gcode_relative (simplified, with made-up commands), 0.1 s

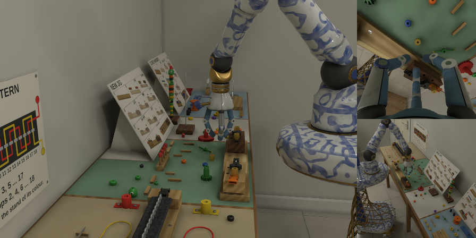R 411 -82 93, 0 -1 -100, 17 -99 1, 30, tips 0 -23 146, 20 12 146, -20 11 147. Base. Camera 349 1173 503, 15 -95 -27, -99 -16 -1

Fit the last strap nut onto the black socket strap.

G91 G1 X5.2 Y2.6 Z-6.1 A0.1 B0.1 C5.9 S30.0
